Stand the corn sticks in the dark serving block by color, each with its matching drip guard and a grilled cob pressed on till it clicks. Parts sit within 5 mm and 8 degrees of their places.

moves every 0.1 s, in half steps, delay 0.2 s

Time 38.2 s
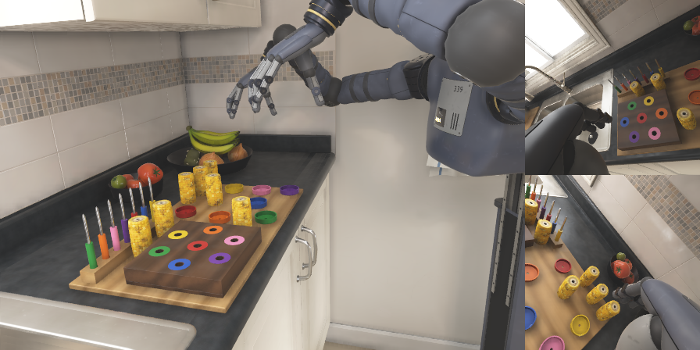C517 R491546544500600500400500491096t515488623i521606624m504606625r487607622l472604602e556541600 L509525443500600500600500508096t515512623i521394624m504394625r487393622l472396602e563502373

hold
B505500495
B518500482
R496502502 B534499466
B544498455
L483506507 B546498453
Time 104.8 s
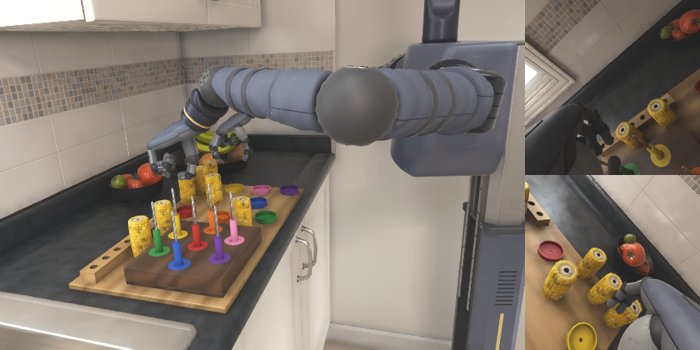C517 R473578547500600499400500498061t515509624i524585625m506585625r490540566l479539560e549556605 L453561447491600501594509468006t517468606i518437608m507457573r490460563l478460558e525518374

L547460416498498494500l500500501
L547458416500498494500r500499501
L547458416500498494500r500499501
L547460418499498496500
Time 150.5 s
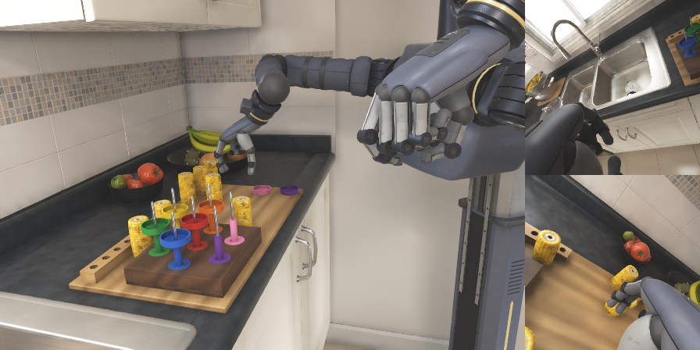C517 R482573505500600499412500547062t515508625i524586626m506585626r490540566l478539559e511519577 L535530351500600500600500508006t517468606i518437608m507457574r490460566l478461560e626524345

R534516598502508498500
R532514594500506500500
R530512586500506500500
R524510566
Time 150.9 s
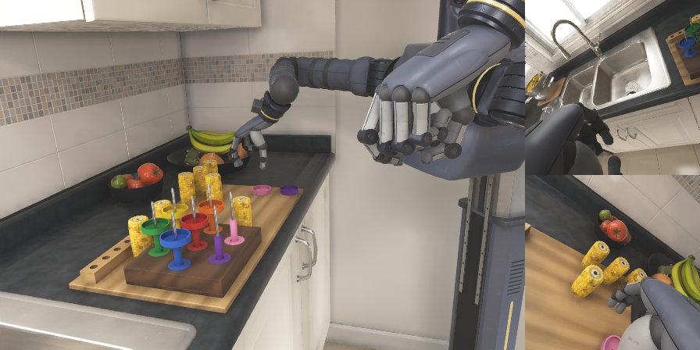C517 R489576527500600500415500553062t515508625i524586626m506585626r490540566l478539559e526523596 L535530351500600500600500508006t517468606i518437608m507457574r490460566l478461560e626524345

R515506541
R505502518
hold
R500500500
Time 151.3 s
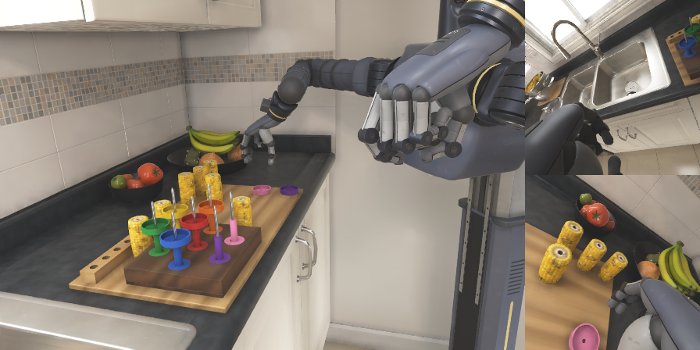C517 R494578540500600500416500555062t515508625i524586626m506585626r490540566l478539559e537525604 L535530351500600500600500508006t517468606i518437608m507457574r490460566l478461560e626524345

hold
R500502502500502500500
R500514502
R500530500
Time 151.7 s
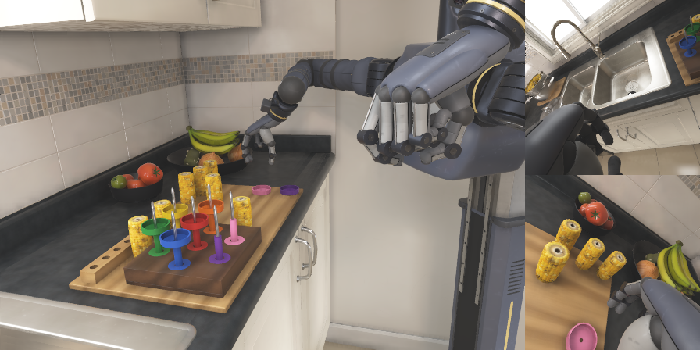C517 R494578540500600500416500555062t515508625i524586626m506585626r490540566l478539559e537525604 L535530351500600500600500508006t517468606i518437608m507457574r490460566l478461560e626524345

R500552500
R500568500
R500566500e490512495
R500556500
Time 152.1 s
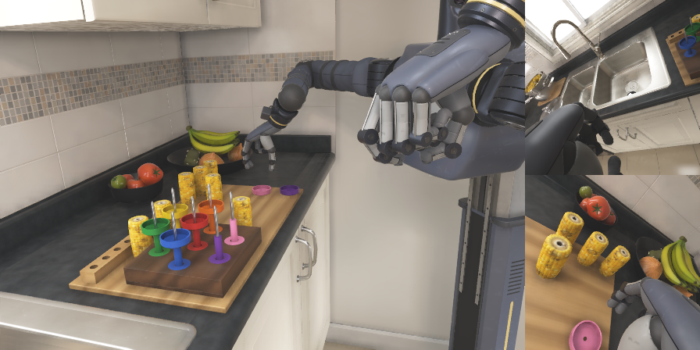C517 R494587540500600500417500555062t515508625i524586626m506585626r490540566l478539559e535528603 L535530351500600500600500508006t517468606i518437608m507457574r490460566l478461560e626524345

R500542500
R502532500
R500516500
R500504500
